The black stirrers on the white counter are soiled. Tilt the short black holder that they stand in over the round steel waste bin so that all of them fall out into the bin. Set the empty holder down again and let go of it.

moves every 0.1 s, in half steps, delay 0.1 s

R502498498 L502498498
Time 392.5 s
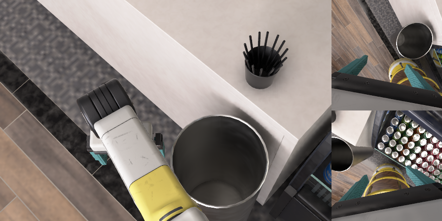C566 R608730321500600500600500501110e632641238 L465734324500600500600500501110e510651250

L506500500502500502500
L511506507506502504500
L525512516509506511500
L538520529515508517500
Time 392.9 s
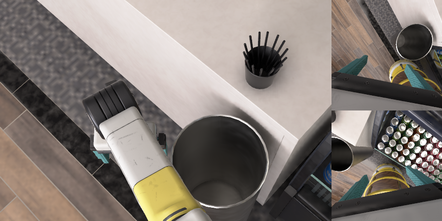C566 R608730321500600500600500501110e632641239 L467736326498600502600502500110e511651249

L551526538522512520500
L557530543527514518500
L560532547529514516500
L562532549531514515500
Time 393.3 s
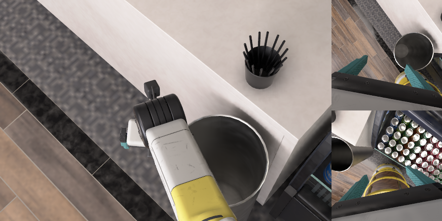C566 R608730321500600500600500501110e632641239 L478742335485597519598517493110e517647244

L566532550533516511500
L568530548536516507500
L568532548534516503500
L568532550534518499500
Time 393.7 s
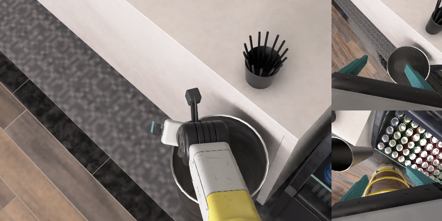C566 R608730321500600500600500501110e632641239 L494750347483587547595527486110e522645242

L568532550535516495500
L570532548533516491500
L570532546531516487500
L567530544531516485500
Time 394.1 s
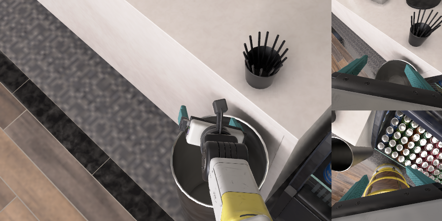C566 R608730321500600500600500501110e632641239 L507757357493575566595526481110e522646246

L565528543530514480500
L565528541528514478500
L563528539528514476500e461546561
L561526537526514474500
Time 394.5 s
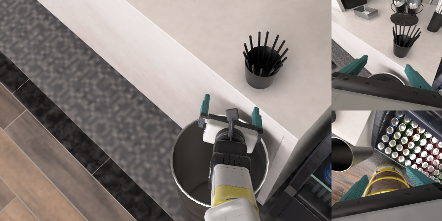C566 R608730321500600500600500501110e632641239 L521763367510559580596516476110e515652256

L555522535522514474500
L548520530520512476500
L536516521516508481500
L525508514511506487500
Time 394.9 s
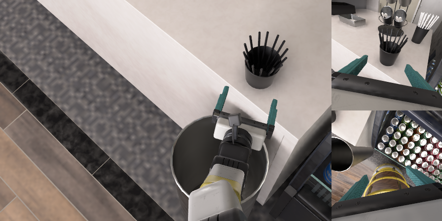C566 R608730321500600500600500501110e632641238 L534769374528542586595502468110e506665270

L512502505507504493500
L504500500
hold
hold
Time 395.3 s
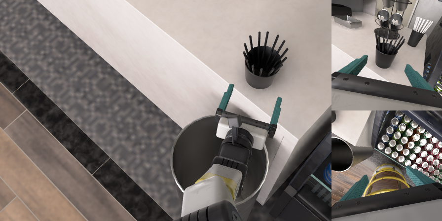C566 R608730321500600500600500501110e632641238 L535769375531538587594500467110e504667271

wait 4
L502498496
hold
hold
L500498500
L501500506
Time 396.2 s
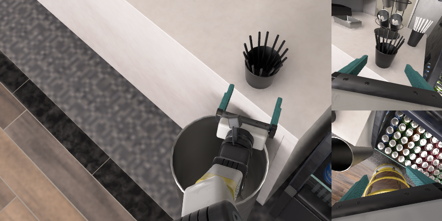C566 R608730321500600500600500501110e632641239 L535769375531538587594500467110e504667271

L505504516
L509512533
L512516549
L515520559
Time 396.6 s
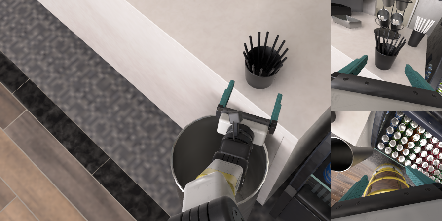C566 R608730321500600500600500501110e632641239 L536771379531538587594500466110e504670274

L517522564
L519524562
L519524556
L518520550
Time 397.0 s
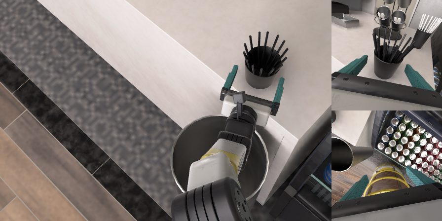C566 R608730321500600500600500501110e632641238 L540776393531538587594500466110e506678283

L515516541
L512510529502498500500
L507506517
L503502506
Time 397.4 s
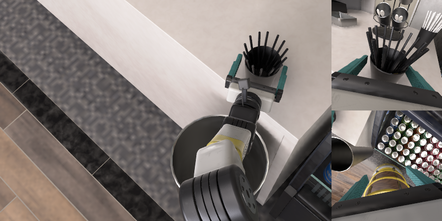C566 R608730321500600500600500501110e632641238 L543780403531538587594500467110e508685290

hold
hold
L502498498500500500460
L502498498500500500460
L500498498500500500460
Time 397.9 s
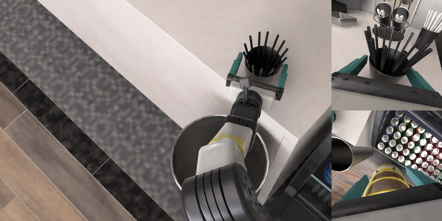C566 R608730321500600500600500501110e632641238 L543781404531538587594500467110e509686291

hold
hold
hold
L502498498500500500460
L500498498500500500490
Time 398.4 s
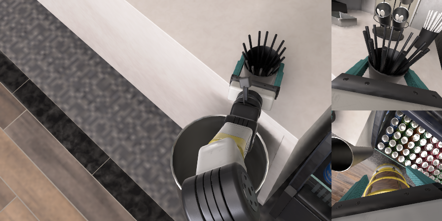C566 R608730321500600500600500501110e632641238 L543780404531538587594500467090e509686291

L500498498500500500490
L500498498500500500490
hold
hold
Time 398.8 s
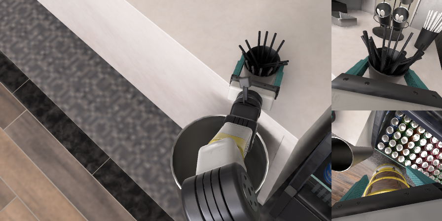C566 R608730321500600500600500501110e632641238 L543780404531538587594500467090e509686291

hold
hold
L502486498
L500472496
L497450490
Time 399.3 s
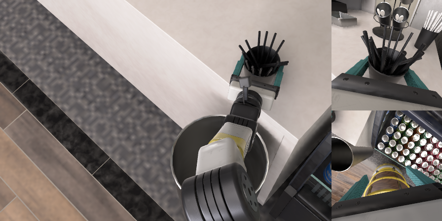C566 R608730321500600500600500501110e632641238 L543780404531538587594500467090e509685290

L486436481500498500500
L465438461500496500500
L445456437500494500500
L432476424502492502500
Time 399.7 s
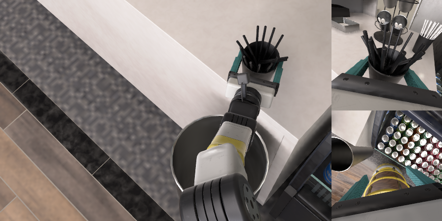C566 R608730321500600500600500501110e632641238 L538767398528538588595500469090e507673279

R500500498 L427490418502490504500
L425502415503492508500
L427508416505498514500
L428512420508502523500
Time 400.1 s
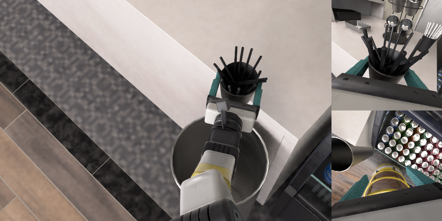C566 R608730321500600500600500501110e632641239 L524766382522538590597504475090e504667271

L434516426511506531500
L445518437511508535500
L456518448511508535500
L462516455511510533500
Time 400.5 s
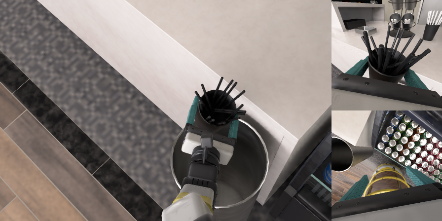C566 R608730321500600500600500501110e632641239 L510769367518536592593526472090e500666265

L465516459509510531500
L472512470508506523500
L486506481505504514500
L495500490
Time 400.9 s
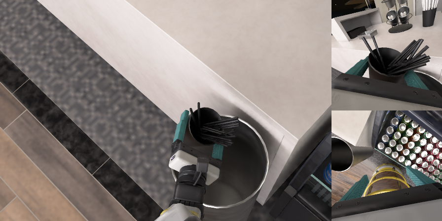C566 R607730321500600500600500501110e632641239 L501773358516532593582548469090e496668265

L499498494502500502500
hold
hold
L502502500501502506500
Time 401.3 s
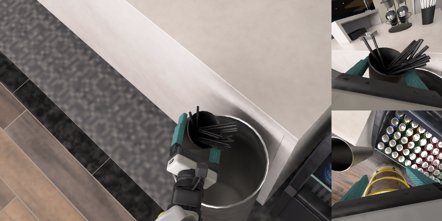C566 R608730321500600500600500501110e632641239 L501773357516532593581550469090e496668265

L500510500503504512500
L498518502506506521500
L496526502508510527500
L496528502509510533500
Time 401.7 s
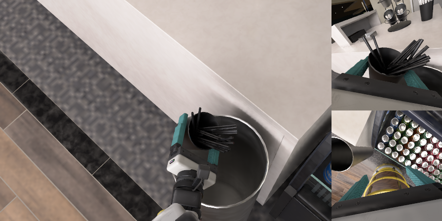C566 R608730321500600500600500501110e632641239 L500776358515531594575558468090e495671268

L494528501511510535500
L496526502511510535500
L498524502509510535500
L498520502509510535500
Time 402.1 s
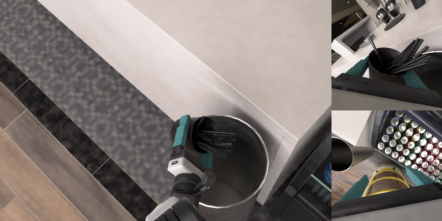C566 R608730321500600500600500501110e632641239 L499782359516528595555577468090e493678274

L496516502511510535500
L498514502511510535500
L500512502511508537500
L502510502511508537500
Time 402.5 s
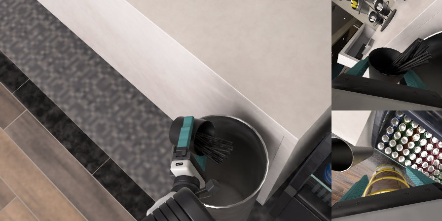C566 R607730321500600500600500501110e632641239 L498787359516525595530591471090e494683279

L500506502511508535500
L500504500511508535500
L500502500511508537500
L502500500511508537500
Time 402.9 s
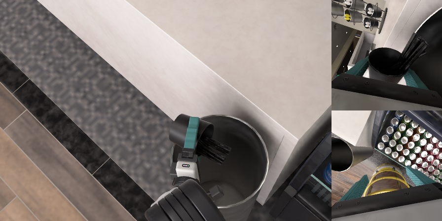C566 R608730321500600500600500501110e632641239 L498789360516521596498598479090e496688284

L504496500509508535500
L504496498509506535500
L504496498511506537500
L504496500511506537500
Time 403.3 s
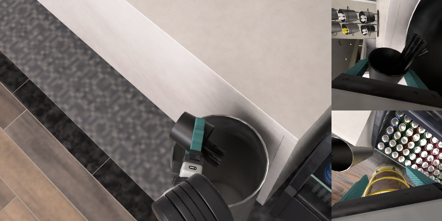C566 R608730321500600500600500501110e632641239 L498789360516518597471595487090e498690287

L504496500511506535500
L506496499511506535500
L506496499511506537500
L506498499511504535500
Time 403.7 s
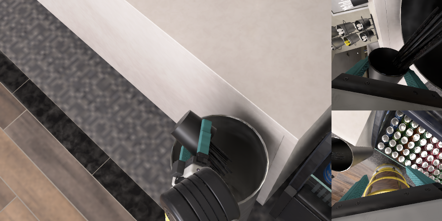C566 R608730321500600500600500501110e632641239 L499789361516515598449586495090e501692290

L506496499511504531500
L506496497508504525500
L504498496505502516500
hold
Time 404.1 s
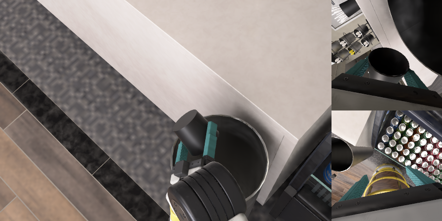C566 R608730321500600500600500501110e632641239 L500789361516512598430571503090e503694293

L502498498
hold
hold
hold
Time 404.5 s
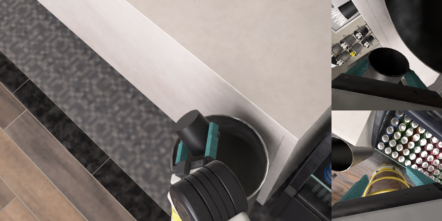C566 R608730321500600500600500501110e632641239 L500789361516512598428569504090e504694293

hold
hold
hold
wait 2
L502492498498500496500
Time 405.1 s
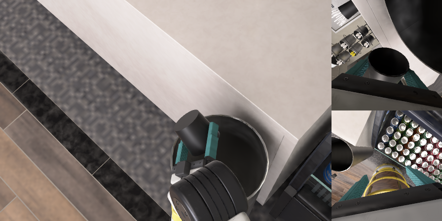C566 R608730321500600500600500501110e632641239 L500789361516512598428569504090e504694293

L502488500497500490500
L504480500494500481500
L506474502492500473500
L508468503491498467500
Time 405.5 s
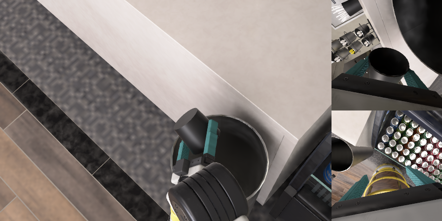C566 R608730321500600500600500501110e632641239 L501785361518514597438579500090e503689290

L508466503489498465500
L508464503489498463500
L506464502489496463500
L508466503489496465500
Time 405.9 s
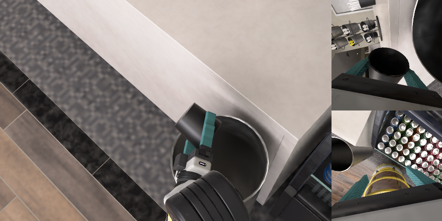C566 R608730321500600500600500501110e632641239 L502778362519517597462592492090e503681284

L508466505489496465500
L507464507489496465500
L509464507487496465500
L513466507487496465500
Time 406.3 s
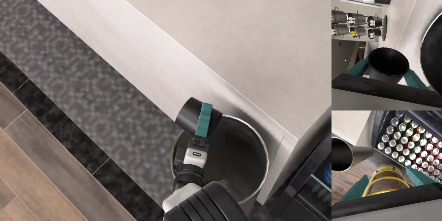C566 R608730321500600500600500501110e632641239 L504772364521520596485597483090e504675279

L513466509489496465500
L517468511489496465500
L519470516487494465500
L523476518487494465500
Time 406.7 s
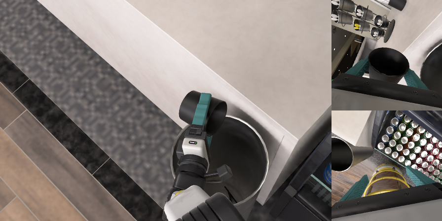C566 R608730321500600500600500501110e632641239 L507765366524523594513596474090e505668273

L524484522487494467500
L526492524487492467500
L528496526487492465500
L530500527487492465500
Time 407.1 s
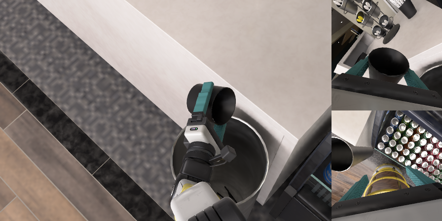C566 R608730321500600500600500501110e632641239 L512763372525526593539585465090e507666271

L530502527487492467500
L530502527487492467500
L532502527485492467500
L532502529485492467500
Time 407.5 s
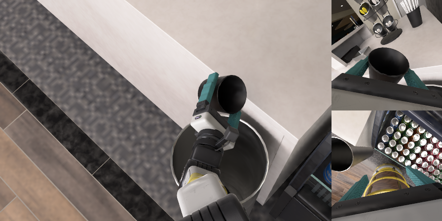C566 R608730321500600500600500501110e632641239 L518764378526529592562568460090e508667273

L532500529487492467500
L534500531487490467500
L534502531485490467500
L536502531485490467500
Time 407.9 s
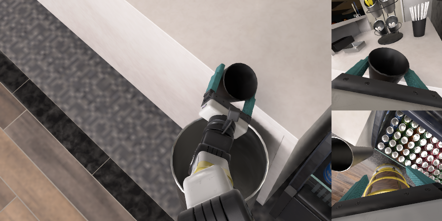C566 R608730321500600500600500501110e632641239 L526765386529533590581542459090e508669276

L535502533485490467500
L539502537485488467500
L543502540485488469500
L550506546486490471500
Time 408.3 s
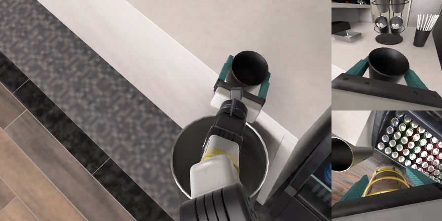C566 R608730321500600500600500501110e632641238 L533766394530536588591518462090e509671278

L550514550488490473500
L541536538493494483500
L526554522
L509554509500500500500
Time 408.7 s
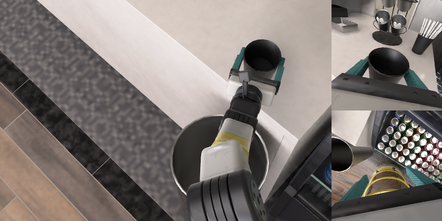C566 R608730321500600500600500501110e632641238 L543772403531538587594500467090e511678286

L504540500
L500524496
L500512496
hold
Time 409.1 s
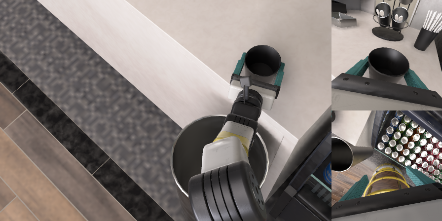C566 R608730321500600500600500501110e632641238 L544780404531538587594500466090e511684291

L500500498
hold
hold
L500500498500500500520
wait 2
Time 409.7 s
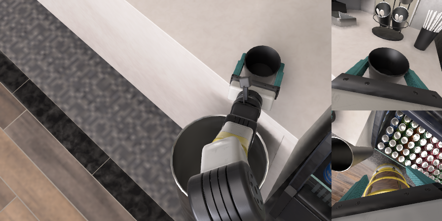C566 R608730321500600500600500501110e632641238 L544780404531538587594500466091e511685291

hold
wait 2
L499496494
L497492486
L491486469
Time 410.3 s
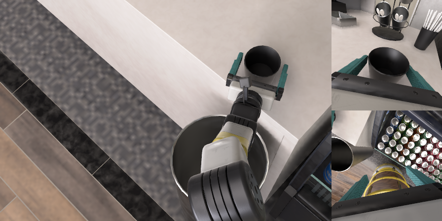C566 R608730321500600500600500501110e632641238 L543781404531538587594500466110e511685291

L486478453
L479468438
L476458428
L476450424
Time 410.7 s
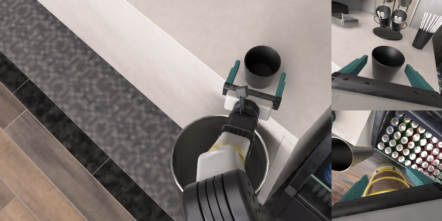C566 R608730321500600500600500501110e632641238 L539775392531538587594500467110e508675282

L478442426
L478440432
L479444438
L486456451
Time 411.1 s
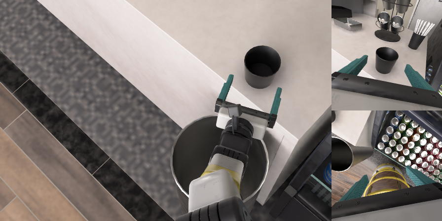C566 R608730321500600500600500501110e632641239 L535765379531538587594500467110e507665271

L493470469
L495482484
hold
hold
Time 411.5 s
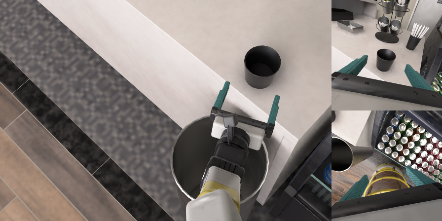C566 R608730321500600500600500501110e632641239 L532758371531538587594500467110e507659262

hold
hold
hold
hold
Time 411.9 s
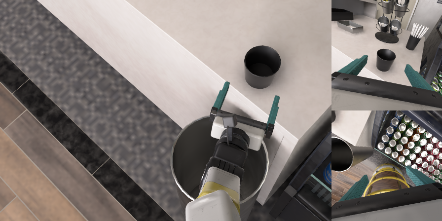C566 R608730321500600500600500501110e632641239 L532758371531538587594500466110e507659262

hold
hold
hold
hold
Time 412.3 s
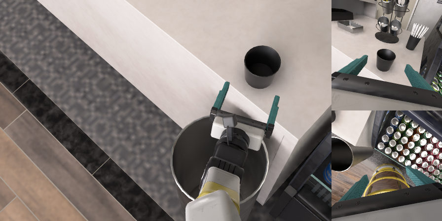C566 R608730321500600500600500501110e632641239 L532758371531538587594500466110e507659262

done
